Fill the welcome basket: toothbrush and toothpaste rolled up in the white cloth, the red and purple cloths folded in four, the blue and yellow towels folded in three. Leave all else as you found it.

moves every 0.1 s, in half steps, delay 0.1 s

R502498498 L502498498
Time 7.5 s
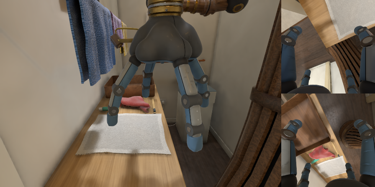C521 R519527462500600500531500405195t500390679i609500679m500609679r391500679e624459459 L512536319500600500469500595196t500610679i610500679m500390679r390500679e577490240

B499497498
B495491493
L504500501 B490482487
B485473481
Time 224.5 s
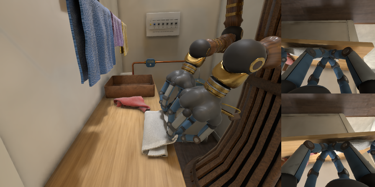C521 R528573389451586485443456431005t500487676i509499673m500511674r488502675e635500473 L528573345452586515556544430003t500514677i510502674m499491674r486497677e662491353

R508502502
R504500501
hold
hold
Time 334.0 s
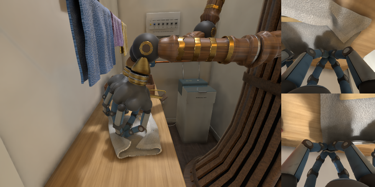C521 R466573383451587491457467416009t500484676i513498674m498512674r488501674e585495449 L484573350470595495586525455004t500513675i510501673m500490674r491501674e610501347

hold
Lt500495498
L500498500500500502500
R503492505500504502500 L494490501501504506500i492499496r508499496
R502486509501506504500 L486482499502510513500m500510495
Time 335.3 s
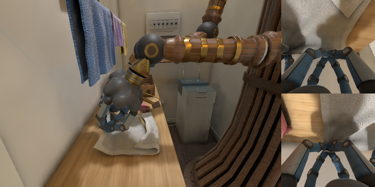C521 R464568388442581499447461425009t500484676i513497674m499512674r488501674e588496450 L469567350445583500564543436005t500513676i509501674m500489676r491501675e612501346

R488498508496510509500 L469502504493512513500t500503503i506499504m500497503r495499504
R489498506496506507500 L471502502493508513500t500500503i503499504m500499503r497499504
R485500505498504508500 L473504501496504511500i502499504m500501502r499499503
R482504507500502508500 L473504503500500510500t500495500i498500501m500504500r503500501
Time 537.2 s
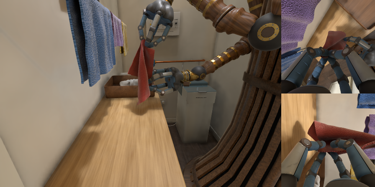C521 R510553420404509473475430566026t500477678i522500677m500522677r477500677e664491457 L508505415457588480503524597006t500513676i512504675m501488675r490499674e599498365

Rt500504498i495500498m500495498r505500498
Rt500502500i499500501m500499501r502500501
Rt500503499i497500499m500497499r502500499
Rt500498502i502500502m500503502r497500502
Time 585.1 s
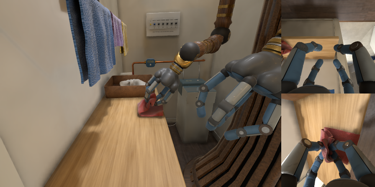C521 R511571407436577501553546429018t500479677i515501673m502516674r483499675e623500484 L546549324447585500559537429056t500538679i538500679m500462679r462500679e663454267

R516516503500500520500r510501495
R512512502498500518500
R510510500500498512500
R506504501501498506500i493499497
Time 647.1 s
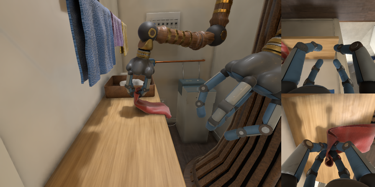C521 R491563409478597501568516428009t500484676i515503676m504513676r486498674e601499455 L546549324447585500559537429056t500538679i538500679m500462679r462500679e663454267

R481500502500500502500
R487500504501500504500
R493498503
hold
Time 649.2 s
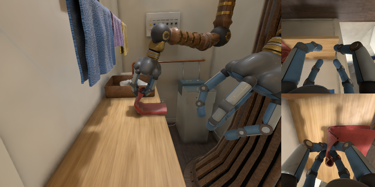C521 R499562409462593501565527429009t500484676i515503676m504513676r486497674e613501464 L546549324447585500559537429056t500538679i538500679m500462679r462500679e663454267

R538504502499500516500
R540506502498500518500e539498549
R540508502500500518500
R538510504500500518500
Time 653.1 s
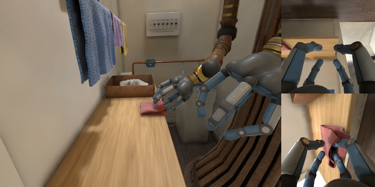C521 R521574409418558501540558429039t500470679i529500679m500529679r471500679e635498488 L546549324447585500559537429056t500538679i538500679m500462679r462500679e663454267

R514496501i503500500
R524496501t500496500i504500500m500504500r496500500
R530496502t500498500
R534496503500500498500t500497500i504500500m500504500r496500500
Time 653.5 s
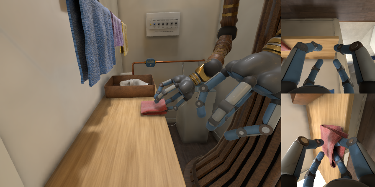C521 R525574409418558501540558429046t500467679i533500679m500533679r467500679e637497490 L546549324447585500559537429056t500538679i538500679m500462679r462500679e663454267

R535498501
R531498500t500497500i503500500m500503500r497500500
R524498503500500498500i502500500m500502500
R518500502499500494500t500498500i502500500m500502500r498500500
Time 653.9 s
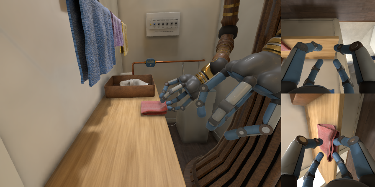C521 R531573409419559501541558429052t500464679i536500679m500536679r464500679e639496492 L547549324447585500559537429056t500538679i538500679m500462679r462500679e663454267

R512502500500500488500t500498500i502500500m500502500r498500500
R508502502500500482500t500498500i502500500m500502500r498500500
R504502503498500477500t500498500i502500500m500502500r498500500
R504504503500500480500t500498500i502500500m500502500r498500500
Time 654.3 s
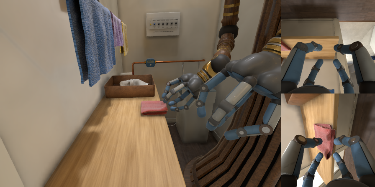C521 R534574409426567501547553429057t500462679i538500679m500538679r462500679e639496492 L547549324447585500559537429056t500538679i538500679m500462679r462500679e663454267

R502502500501500484500
R502500500500500490500
hold
R502500502
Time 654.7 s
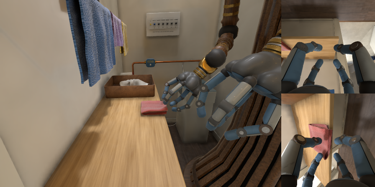C521 R535575408433574501552548429060t500460679i540500679m500540679r460500679e638496491 L546549324447585500559537429056t500538679i538500679m500462679r462500679e663454267

hold
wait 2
R504504503500500502500t500497500i503500500m500503500r497500500
R504510503499500504500
R505514503499500504500t500495500i505500500m500505500r495500500
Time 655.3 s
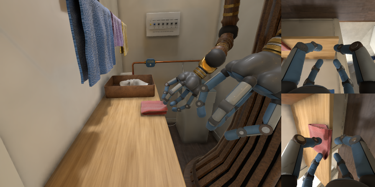C521 R535576409432574501551548429063t500459679i541500679m500541679r459500679e639496491 L546549324447585500559537429056t500538679i538500679m500462679r462500679e663454267

R505514503501500504500t500498500i502500500m500502500r498500500
R504514503501500506500t500495500i505500500m500505500r495500500
R500512502t500498500i503500500m500503500r497500500
R496510501500500502500t500496500i504500500m500504500r496500500
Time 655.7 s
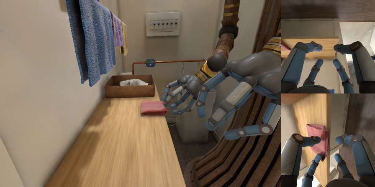C521 R535579409430571501550550429072t500454679i545500679m500545679r455500679e639496491 L546549324447585500559537429056t500538679i538500679m500462679r462500679e663454267

R489508502500500502500t500498500
R481508502500500502500t500497500i503500500m500503500r497500500
R477508503500500502500
R477506502t500498500i502500500m500502500r498500500
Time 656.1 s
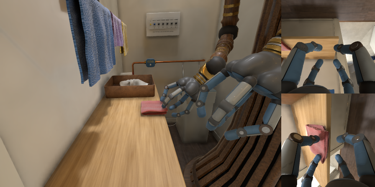C521 R532581409429570501549551429079t500451679i549500679m500549679r451500679e637497489 L546549324447585500559537429056t500538679i538500679m500462679r462500679e663454267

R482506500
R489510502
R495512503
R498510502
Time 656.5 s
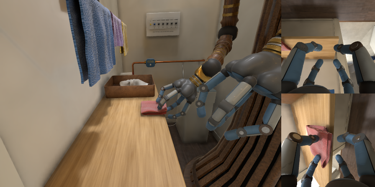C521 R528583409428570501549551429082t500449679i550500679m500550679r450500679e636498487 L546549324447585500559537429056t500538679i538500679m500462679r462500679e663454267

R500510502
R505506503r499500500
R512502502
R520502502500500500500r500501499e500498510
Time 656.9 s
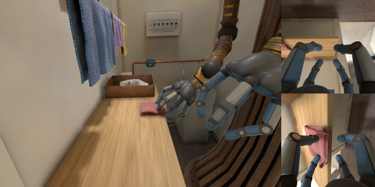C521 R529584409428570501548551429082t500449679i550500679m500550679r449499679e636498487 L546549324447585500559537429056t500538679i538500679m500462679r462500679e663454267

R524502503
R522500502
R518500502500500500500t500501500r501502500
R508498502499500506500
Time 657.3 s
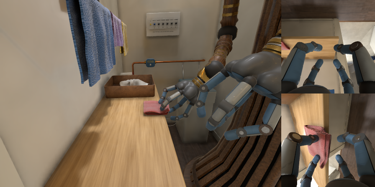C521 R533584409428569501548551429082t500448679i550500679m500550679r448499678e636497489 L546549324447585500559537429056t500538679i538500679m500462679r462500679e663454267

R500496502499500514500r501502500
R494494501500500518500t500501499r501502500
R490494500500500518500
R485498501499500514500r500500501
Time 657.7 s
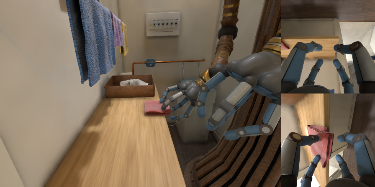C521 R532583409421561502542556429081t500450679i550500679m500550679r449501679e636497489 L547549324447585500559537429056t500538679i538500679m500462679r462500679e663454267

R484500501498500508500t500499501i499500500m500499500
R485502501499500504500t500502500i495500499m500494499r505499499
R489502502501500504500t500506498i490500497m500489497r510499497
R495502503t500501500i501500500m500501500r500499500
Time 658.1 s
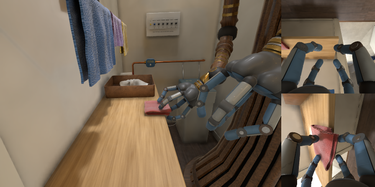C521 R528583409417556502539559429073t500452678i546500678m500545678r454500678e635498488 L546549324447585500559537429056t500538679i538500679m500462679r462500679e663454267

Rt500498501
hold
Rt500501500i499500500m500498500r502500500
R502498502t500506499i491500498m500490498r509500498
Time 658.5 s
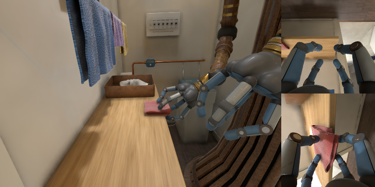C521 R528583409417556502539559429079t500451679i549500679m500549679r451500679e635498488 L546549324447585500559537429056t500538679i538500679m500462679r462500679e663454267

Rt500510497i484500496m500484495r516500495
Rt500511497i484500495m500484495r516500495
R502498502t500509497i487500496m500487496r513500496
R502496502t500505499i495500499m500495499r506500499
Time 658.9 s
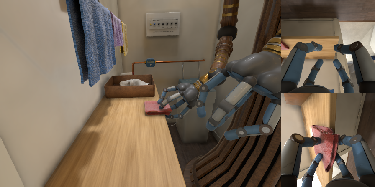C521 R528583409417556502539559429051t500462676i533500674m500533674r466500675e635498488 L546549324447585500559537429056t500538679i538500679m500462679r462500679e663454267

R504496503t500504500i496500500m500496500r506500499
R504496501t500502501i500500502m500500502r502500501
R504496501t500505499i494500499m500495499r506500498
R504494501t500504499i496500499m500496499r505500499
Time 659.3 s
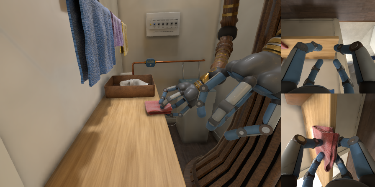C521 R529582409417556502539559429041t500467676i529500675m500528674r471500675e635498488 L546549324447585500559537429056t500538679i538500679m500462679r462500679e663454267

R505496503t500506499i493500498m500493498r508500498
R504498503i496500499r505500499
R502498500t500501501i499500501m500498501r502500500
R502498500t500501500i500500501
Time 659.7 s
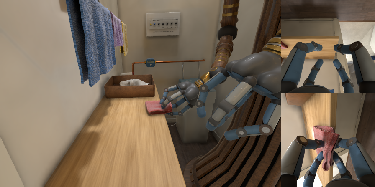C521 R529582409417556502539559429031t500471675i524500673m500522673r476499674e636497489 L546549324447585500559537429056t500538679i538500679m500462679r462500679e663454267

Rt500500501i501500502m500501502r501501501
R504500503t500502500i499500500m500499500r502501500
Rt500506498i492500497m500493497r508501497
Rt500507497i491500496m499491496r510501496
R502500500t500506498i492500497
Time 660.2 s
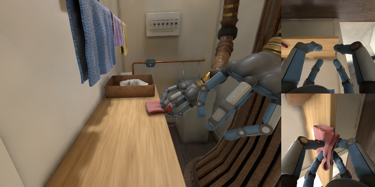C521 R530582409417556502539559429027t500474675i521500674m501521674r477499674e636497489 L546549324447585500559537429056t500538679i538500679m500462679r462500679e663454267

R504502501t500505498m499494498r508501497
Ri495499499m499494498r508501497
R504502503t500505498i495499498
Rt500506498m499493497r508501496
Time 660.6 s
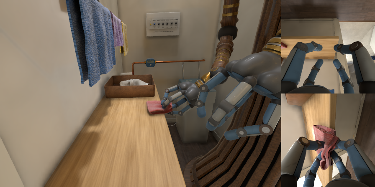C521 R530582409417556502538559429023t500475675i518500673m502518674r480499675e636497489 L546549324447585500559537429056t500538679i538500679m500462679r462500679e663454267

Ri495500497
R502502502r509501496
Rt500506498i494500498m498493497
hold
Rt500507497i494500497m498492497r509501496
R502502502i493500496r510501495
hold
Rm498492496
R502502502
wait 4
R502490502
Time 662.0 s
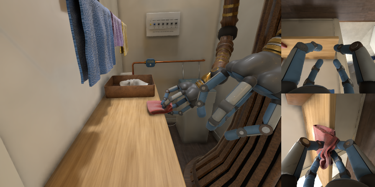C521 R530582409417556502538559429022t500476676i517500674m502518674r480498675e636497489 L546549324447585500559537429056t500538679i538500679m500462679r462500679e663454267

R501478504500500502500
R499466506t500507497m498492496
R499458506499500504500
R498454508499500504500
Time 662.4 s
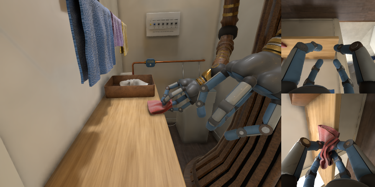C521 R530575410416555501538560429021t500477676i517501673m502518674r481498675e638496491 L546549324447585500559537429056t500538679i538500679m500462679r462500679e663454267

R498452510499500504500m498491496
R493446515499500504500t500507497i493499497
R487442522501500504500r510502495
R480438531501500504500
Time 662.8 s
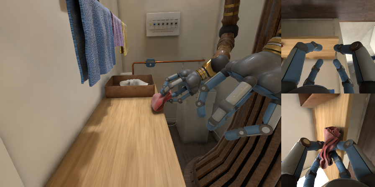C521 R528561413415552501536561429020t500477676i517501674m502517675r481498675e641495496 L546549324447585500559537429056t500538679i538500679m500462679r462500679e663454267

R472436537499500504500e511490529
R469436545499500504500r510502495e508488530
R464442548i493499497
R463454550
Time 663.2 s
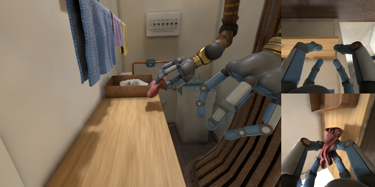C521 R521550422414551501536561429020t500477676i517501674m502518675r481498675e644492502 L546549324447585500559537429056t500538679i538500679m500462679r462500679e663454267

R463466552499500504500t500507497
R462478558i492499496m498490495
R461488561t500508496
R460492567500502500500r511502494
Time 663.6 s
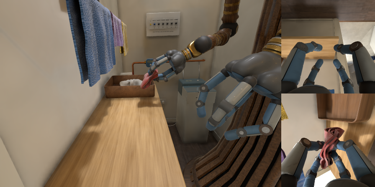C521 R511544436414551501535561429020t500478677i516501674m502517675r481498675e646490506 L546549324447585500559537429056t500538679i538500679m500462679r462500679e663454267

R457494573
R454494576500500500500
R452494576500500498500
R452494574e483494525
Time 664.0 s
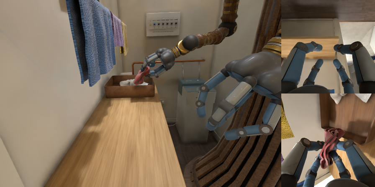C521 R502543450414552501536561429020t500478677i516501674m502517675r481498675e645488510 L546549324447585500559537429056t500538679i538500679m500462679r462500679e663454267

R452496566500500498500
R452496556500500498500
R452496545500500498500
R450500535
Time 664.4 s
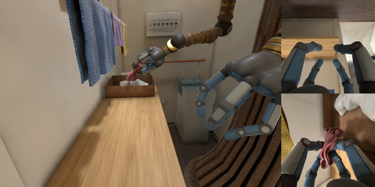C521 R491543463415553501537560429020t500478676i516501674m502517675r481498675e639488514 L546549324447585500559537429056t500538679i538500679m500462679r462500679e663454267

R448506526500500498500
R447514522
R445520519500502498500
R447524518501502496500
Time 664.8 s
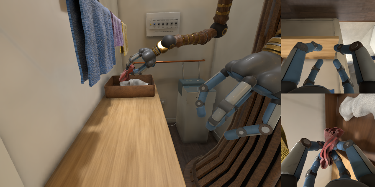C521 R479546468416555501538560429020t500478676i516501674m502518675r482498675e630491512 L546549324447585500559537429056t500538679i538500679m500462679r462500679e663454267

R452526515499500496500
R461526511
R470528508500500498500
R479528504501500496500
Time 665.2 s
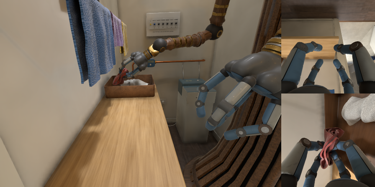C521 R469552471418557501540558429020t500478676i517501674m502518675r482499675e622493507 L546549324447585500559537429056t500538679i538500679m500462679r462500679e663454267

R485530503501500494500
R489532502501500494500
R492532500499500496500
R494532501499502496500
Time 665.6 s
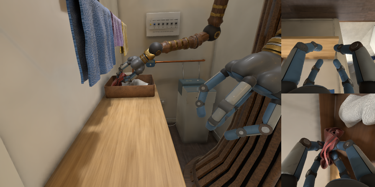C521 R466560471420561501542556429020t500478676i517501674m502518675r482499675e618495504 L546549324447585500559537429056t500538679i538500679m500462679r462500679e663454267

R498530500
R504528503
R508526502
R510524500
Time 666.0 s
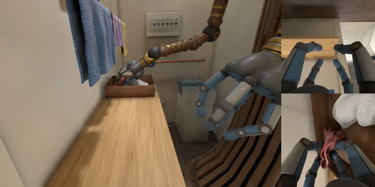C521 R466566471421562501543556429020t500478676i517501674m502518675r482499675e617496501 L546549324447585500559537429056t500538679i538500679m500462679r462500679e663454267

R512522500r510501495
R512522502
R512522500
R512522502
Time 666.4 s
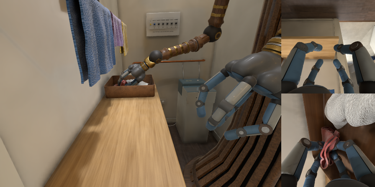C521 R468572471421562501542556429020t500478676i517501674m502518675r482499675e618496500 L546549324447585500559537429056t500538679i538500679m500462679r462500679e663454267

R512520502
R510516500
R508514502
R505506503
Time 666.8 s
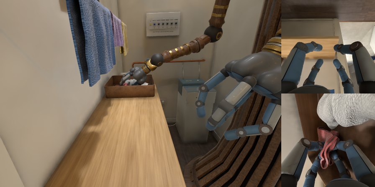C521 R470576471421562501542556429020t500478676i517501674m502518675r482499675e619496499 L546549324447585500559537429056t500538679i538500679m500462679r462500679e663454267

hold
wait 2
Rt500506497i493499497m498491496r509501496
R500496502t500501499i501499500m498499499r501501499
R498494502t500494502i510499504m498509503r492501503
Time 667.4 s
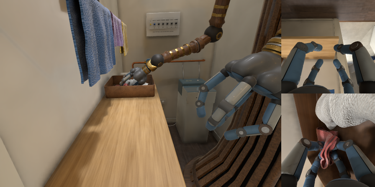C521 R470576471421562501542556429021t500477677i517501675m502518676r481499676e619496499 L546549324447585500559537429056t500538679i538500679m500462679r462500679e663454267

R498494502t500494502i511499504m498510503r490501503
R500494500t500491502i515498504m497514503r487501503
R500494500t500496501i509499502m498509502r492501502
R500494500t500495500i507500500m499507500r494501500
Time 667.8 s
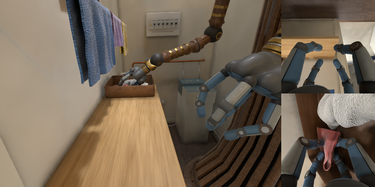C521 R469575471421562501542556429044t500468679i532500679m500532679r468500679e618496499 L546549324447585500559537429056t500538679i538500679m500462679r462500679e663454267

R500494502t500498500i502500500m500502500r498500500
R500494502t500496500i503500500m500503500r497500500
R500496500r497500500
R500496500t500497500i504500500m500504500r496500500
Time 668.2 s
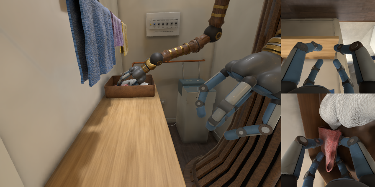C521 R468574471421562501543556429051t500464679i535500679m500535679r465500679e618496499 L546549324447585500559537429056t500538679i538500679m500462679r462500679e663454267

Rt500498500
hold
Rt500499500r499500500
R506498501t500499500i501500500r499500500
R510498502t500499500i501500500m500501500r499500500
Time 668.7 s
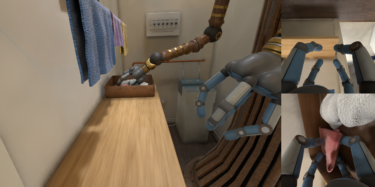C521 R469573471421562501543556429056t500462679i538500679m500538679r462500679e618496499 L546549324447585500559537429056t500538679i538500679m500462679r462500679e663454267

R516498501t500499500i501500500
R520498500500500498500t500499500i501500500m500502500r499500500
R526498501t500499500i501500500m500501500r499500500
R528498502t500499500i502500500m500501500r498500500
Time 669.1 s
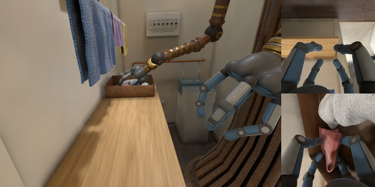C521 R472573471422562502543556429058t500461679i539500679m500539679r461500679e621495502 L546549324447585500559537429056t500538679i538500679m500462679r462500679e663454267

R528498502500498498500t500499500i501500500m500501500
R528500502t500499500i501500500
R524500501499500496500t500499500i501500500m500501500
R522498502t500498500m500501500r499500500
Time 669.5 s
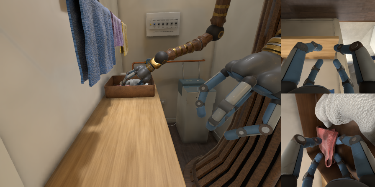C521 R478573471423563501544555429061t500460679i540500679m500540679r460500679e625494505 L546549324447585500559537429056t500538679i538500679m500462679r462500679e663454267

R516490501499500494500i501500500m500501500
R512482500500500488500i501500500m500502500r498500500
R510470500500500482500i501500500m500501500
R508462502500500480500t500499500i502500500m500501500
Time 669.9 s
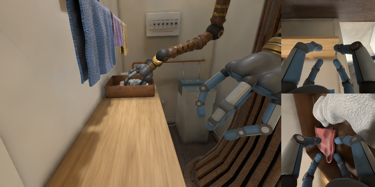C521 R481571471427569501548552429064t500458679i541500679m500542679r458500679e623492510 L546549324447585500559537429056t500538679i538500679m500462679r462500679e663454267

R508458500500500480500m500501500
R510458500500500480500
R515460497497504483500
R517464495495508487500t500499500i501500500m500501500r499500500
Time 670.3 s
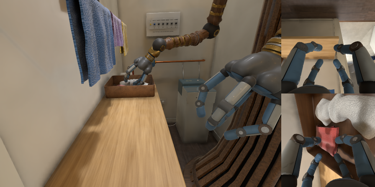C521 R484562471439579501555543429066t500457679i543500679m500543679r458500679e620491514 L546549324447585500559537429056t500538679i538500679m500462679r462500679e663454267

R520464494490514488500
R522462490486518489500e502504488
R525464489486522489500e504508482
R523466488486526489500t500499500i501500500m500501500r499500500e506512473
